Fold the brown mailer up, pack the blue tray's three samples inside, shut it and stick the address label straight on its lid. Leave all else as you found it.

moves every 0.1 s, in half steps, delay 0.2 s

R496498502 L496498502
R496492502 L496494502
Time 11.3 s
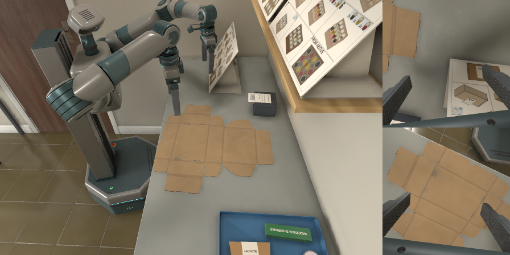C544 R477641433500600500480500598128e411596384 L514664540500600500480500598128e460610604

R496480502e503484501 L496480502e502486495
R498462501e504466503 L498462501e502468495
R498446501e504450503 L498444501e502452495
R496436502e505442504 L496436502e501446493
R496436502e505442504 L496436502e501446493
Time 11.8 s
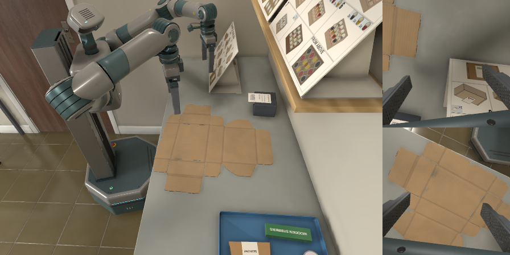C544 R477636433500600500480500598128e411591384 L514659540500600500480500598128e459605604

R496442502e504444503 L498442501e502450495
R496446502e503446501 L498446501e503450496
R498446501e504446500 L498448501e503450496
R497444504e504446500 L496444502e503448496
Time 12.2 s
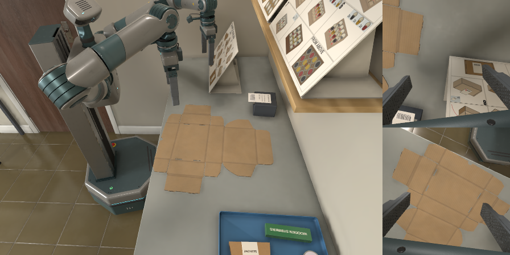C544 R477626433500600500480500598128e411582385 L514648540500600500480500598128e459596604

R497448504e504448500 L496448502e504450498
R496460502e505456497 L496460502e504458500
hold
hold
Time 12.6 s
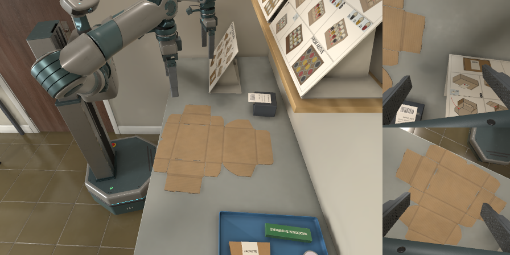C544 R477618434500600500480500598128e411573384 L514640540500600500480500598128e459587604

hold
hold
hold
hold
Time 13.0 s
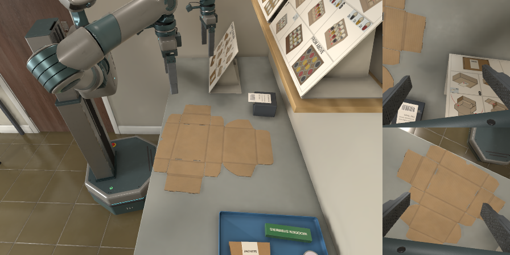C544 R477617433500600500480500598128e411572384 L514639540500600500480500598128e460586604

hold
B499496498
B495487492
B490474486
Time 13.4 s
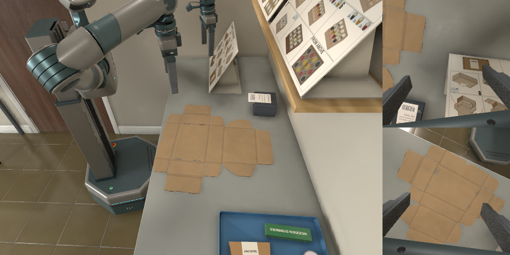C544 R477617433500600500480500598128e411571383 L514639540500600500480500598128e460585604

B486462479
B482452474
B479446470
B477442468
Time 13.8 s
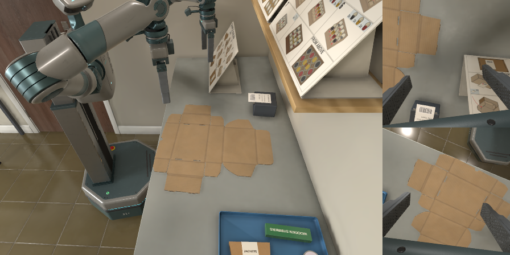C544 R468616411500600500486500599128e400572365 L512639515500600500486500599128e461585582

B477441467
R497496507 B477442467
B479447469
B482454474
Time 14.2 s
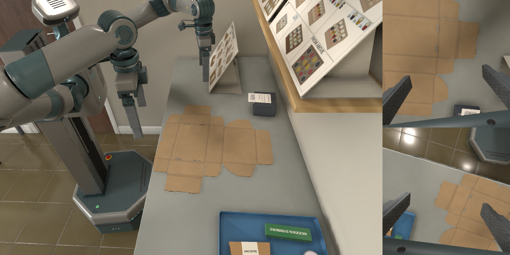C544 R452617374500600501495499600128e380572336 L505639474500600500495500600128e461585546

B486463479
B490474485
B495486492
hold
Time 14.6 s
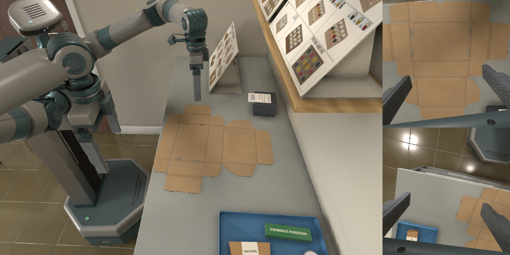C544 R439617351500600501501499600128e365571318 L498639447500600501501499600128e459585523

hold
hold
hold
hold
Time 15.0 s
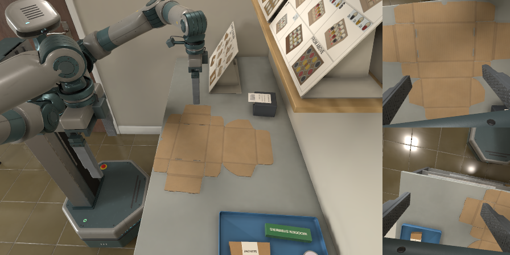C544 R439616352500600500502500600128e364571317 L499639447500600500502500600128e459586521

hold
hold
hold
hold
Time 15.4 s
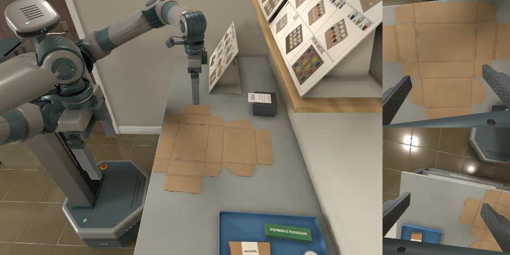C544 R438617350500600501502499600128e363571317 L498639446500600500502500600128e459585521

R497498500
R495502497502502499500
R492504491502504499500
R489508488502506499500
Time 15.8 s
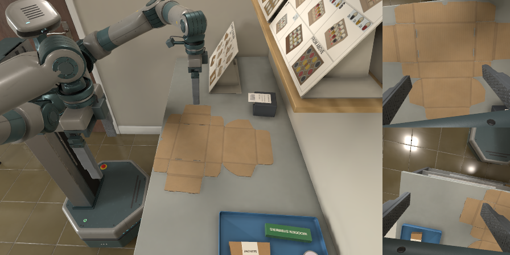C544 R438617350500600501502499600128e363572316 L498639446500600500502500600128e459585521

R488512484503508500500e488518489
R486516481504510499500e484522488
R485520476506514498500e478528484
R482526473506514498500e479538479
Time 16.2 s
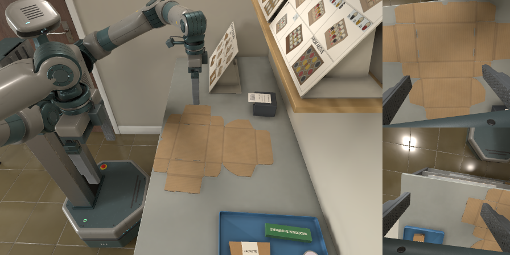C544 R437619347501600503506497600128e361575314 L498639446500600500502500600128e459586521

R481532472507516499500e480544477
R481538472508516501500e479550476
R482544473510518499500e480558475
R485548476510516499500e482564473
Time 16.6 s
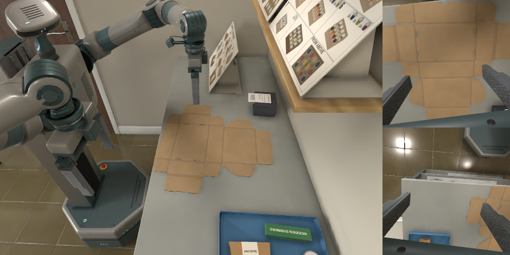C544 R434625342502600507516493599128e357583310 L498639446500600500502500600128e459585521

R486554481511516501500e486570472
R488558484511516501500e490574474
R492564491513516502500e496580474
R499568498513514502500e503582476
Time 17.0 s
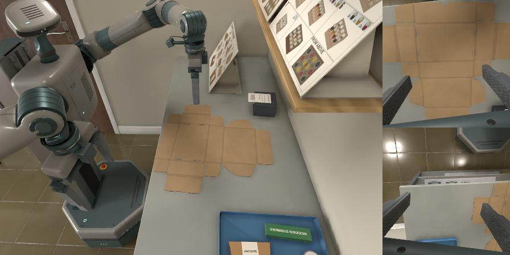C544 R432634338503599514525486596128e354595305 L498639446500600500502500600128e459585521

R505570506513512502500e513584478
R510570515513510502500e521582482
R515570524511508504500e530588482
R520570533511504504500e541584486
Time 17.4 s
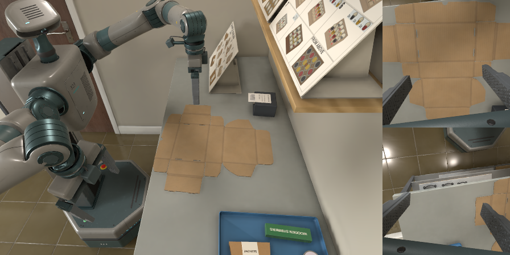C544 R433646338503598522533479592128e355609302 L498639446500600500502500600128e459586521

R527568540510502505500e555588487
R532564549510500505500
R537558558507498505500e571582496
R541552565505496503500e578570501 Le500498494
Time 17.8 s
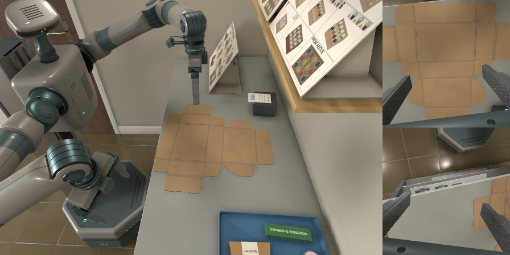C544 R438658344501596528535474590128e362623300 L498639446500600500502500600128e459585521

R542544569503494503500e583560504 L497498503
R546538574500494503500e590548509
R546532580498492501500e600540517
R544524578496490501500e595528518
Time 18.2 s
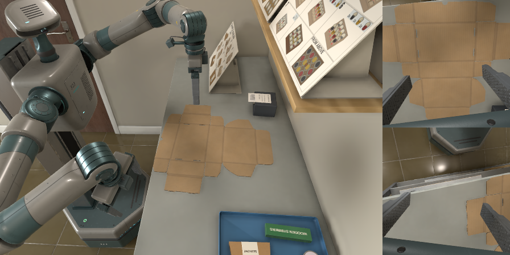C544 R446667357497595530533473590128e375634301 L498639446500600500502500600128e459585521

R541520578494490500500e593518522
R540514576490490498500e593506525
R538508573489490496500e590500527
R534504569487490498500e585492527
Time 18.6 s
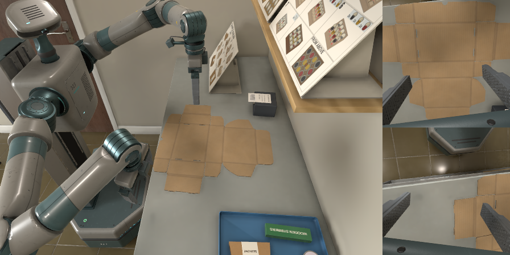C544 R452671368495596526529476593128e391637305 L498639446500600500502500600128e459585521

R531500563487490498500e582486530
R529496560486490496500e576480529
R525494556485490495500e573476532
R522494550485492495500e564472531 Le500504494
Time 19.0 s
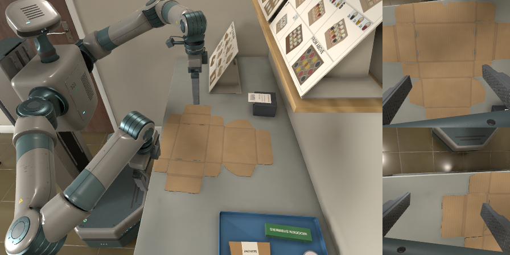C544 R458672379495598518523483596128e406635310 L498639446500600500502500600128e459585521

R520492544485492495500e558470529 Le500502494
R517490538486494493500e551468528
R515490532488494495500e544470526 Le503508495
R512490529488494495500e538474522
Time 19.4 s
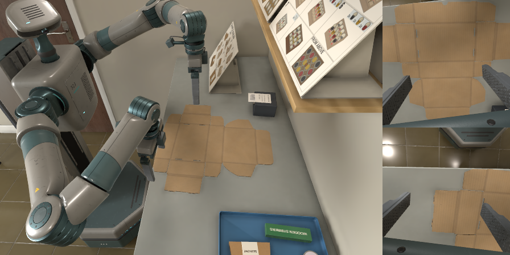C544 R461671387498600509518491598128e416630316 L498639446500600500502500600128e459585521

R510492523489496496500e533474522
R507492520490496495500e527478519
R505492514493498495500e519480515
R503492513495498497500
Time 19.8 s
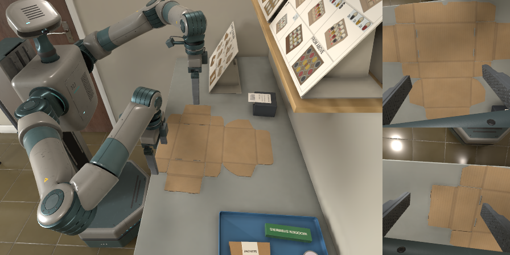C544 R463670391500600502515498599128e422625320 L498639446500600500502500600128e459586521

hold
hold
hold
hold
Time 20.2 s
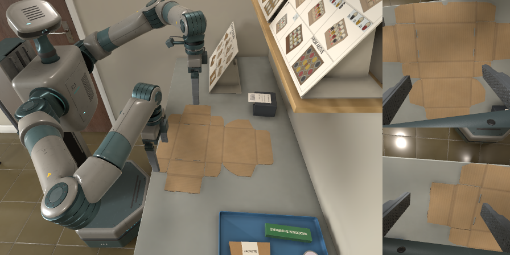C544 R464669393501600500514500599128e424623321 L498639446500600500502500600128e459586521

hold
hold
R497496503
R495496504
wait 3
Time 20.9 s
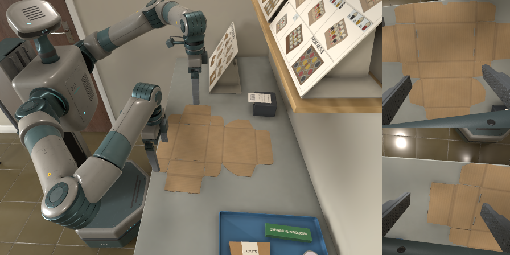C544 R464669393501600500514500599128e423623321 L498639446500600500502500600128e459586521

R519524540 L479518531500502500500
R539552575499500498488 L463540561500506500482
R555574606 L449558587500508500500
R560580615499500498487 L448562596498508501466e508522613
R559580613 L444562594498508501500
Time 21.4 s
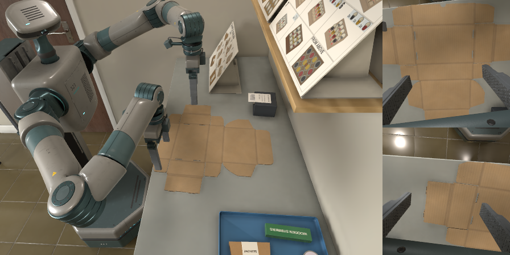C544 R467674400502600500514500599116e432626328 L494643451500600500504500600112e460588531

R556580610502500499488 L441560591500508500482
R555584606 L440562589500510500500
R555588603500500497491 L443562590501510502482
R554596599500500497500e558550590 L443566584500508503500
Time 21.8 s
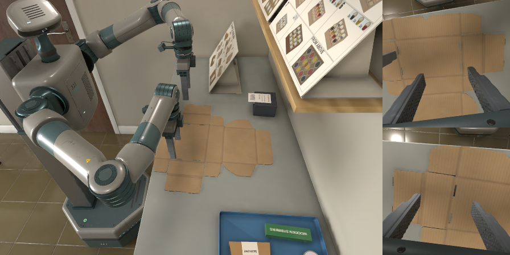C544 R477688419501600499514500599091e446633344 L485654467501600500509500600074e459591550

R548600588 L441568575500506503484
R531582560 L435576557e491538563
R515558529 L429582541501504502487
R504534507 L426586525
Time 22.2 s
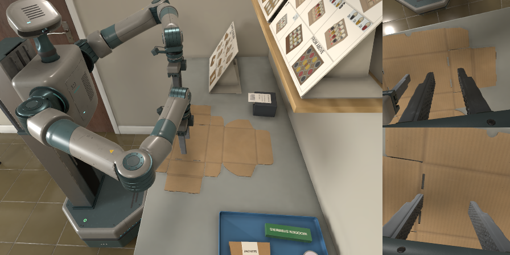C544 R486705436501600499514501599082e454642358 L475666480500600499513501599040e457598565

R499520498502500499497 L424590516500502500488
R499514498 L428592509500500500500
R502514499 L435592501501498502485e516550494
R520514496 L448588479503494503500e524544463
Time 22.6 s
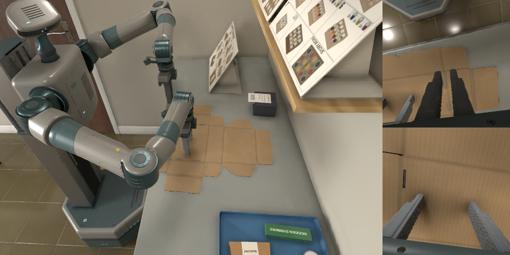C544 R487709438502600500514500599080e455644359 L463681484501600500515500599015e457605569

R539514493 L460582458503492503500
R549514492 L476578436504488502500
R543514492 L487574427504488502500
R527520495 L493564440504490502500
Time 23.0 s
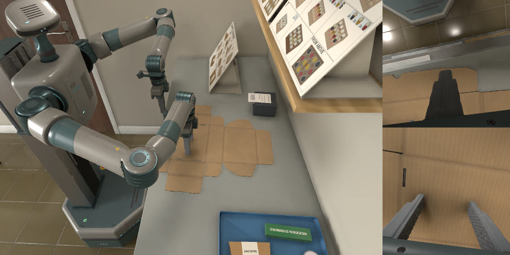C544 R490709438500600500514500599079e455644361 L454696480500600501511499599000e462613560

R516524494 L497554463
L500532484
R505526496 L500516494
hold
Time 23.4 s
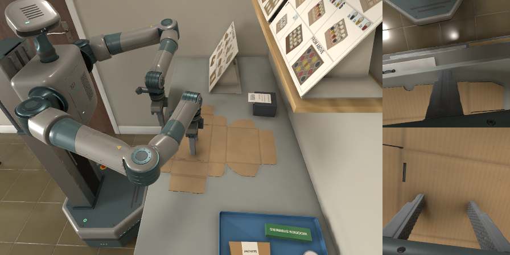C544 R494709438500600500514500599079e456643362 L453707471499600504506496600000e466620550

hold
hold
L500504500500498500500
L497510500
L497514500
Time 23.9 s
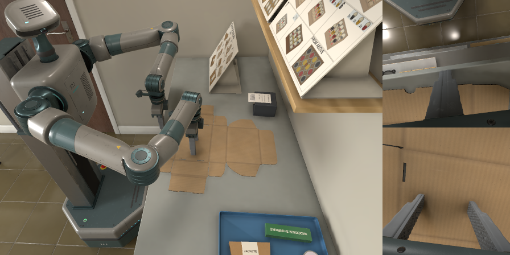C544 R494709438501600500514500599079e456643362 L453708471499600503506497600000e466620550

L500516500
hold
hold
L500504500
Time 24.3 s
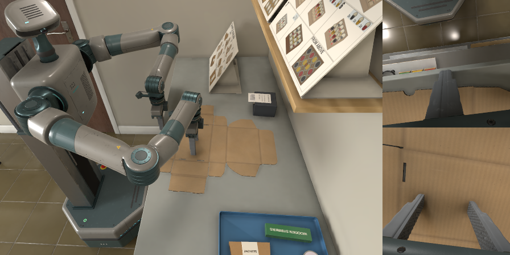C544 R494709438501600500514500599079e456643362 L453710471499600503505497600000e466622549

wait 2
R505522496 L507502499
R505520496 L513500499
R505518496 L519500497
L520500499
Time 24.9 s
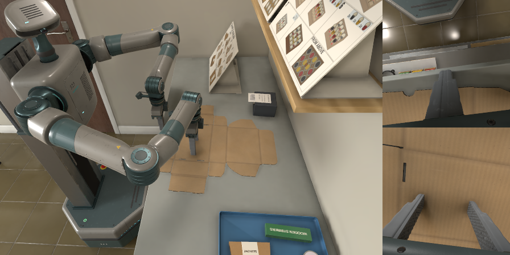C544 R494709438501600500514500599079e456644362 L453710471499600503505497600000e466622549

L516500497
L510498499494500500500
L504498499470500499500e484518573
L503494500448502501500
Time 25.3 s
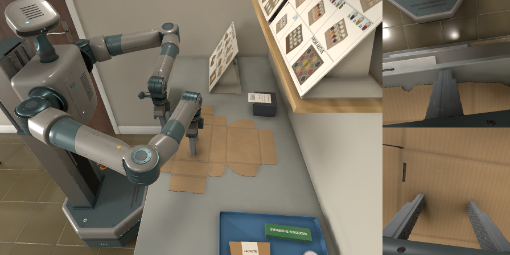C544 R494709438501600500514500599079e456643362 L456710470498600503505497600000e466622550

L503494503451516498500
L504494507468532494500
L504490502486530483500
L506484498492518478500
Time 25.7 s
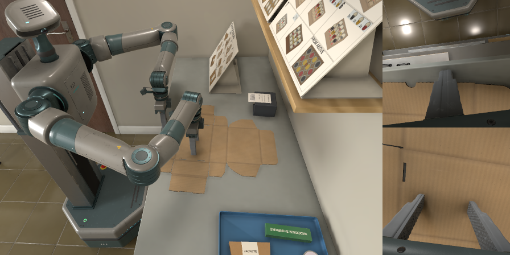C544 R494709438501600500514500599079e456643361 L456710471499598480510520597000e461627568

L506476498493506474500
L510466496493502471500
L517460496495500476500
L524454495496498480500e497468500
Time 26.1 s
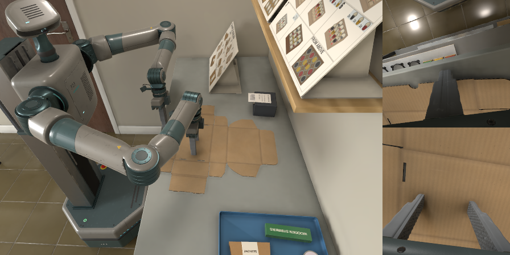C544 R494709438501600500514500599079e456643362 L457706471511596474524523594000e459626571

R500518497 L527456495497498487500e497466505
L535458491498498494500
L543466476493486501500
L551478464488476508500
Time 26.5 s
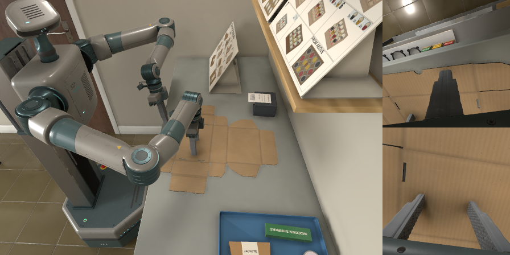C544 R494709438501600500514500599079e456643362 L461700470520594473525522594000e459621571

L561490476485478510500
L570496498484488509500
L573506516484496506500
L567512519483498504500
